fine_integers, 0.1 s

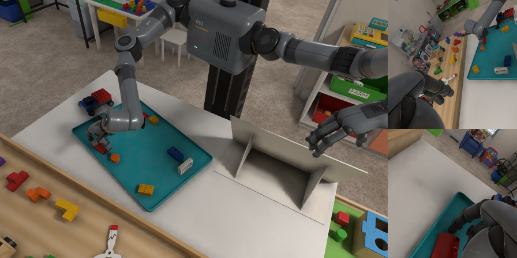R 647 -134 785, 0 -1 -100, -5 -100 1, 47, tips 16 3 123, 27 88 125, 6 44 75, -13 40 66. L 462 560 1161, 0 0 -100, -62 78 0, 96, tips 17 13 122, 29 -106 123, 6 -107 125, -18 -107 121. Base. Camera 1008 502 1607, -59 -36 -72, -59 80 8
64707,-13353,78536,31351,-838,-3,4651,1636,311,12309,2736,8841,12463,560,4383,7486,-1312,4030,6624,46158,55971,116137,10367,-29602,-3,9600,1694,1266,12196,2906,-10600,12348,560,-10691,12459,-1799,-10700,12100,0,0,0

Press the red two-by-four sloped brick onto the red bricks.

64718,-13366,78577,31354,-845,7,3695,1635,1004,12309,2634,8217,12463,560,4411,7401,-1320,4029,6635,46142,55967,116144,10366,-29604,-1,9600,1694,1266,12196,2906,-10598,12349,560,-10691,12459,-1799,-10700,12100,0,-2,-1
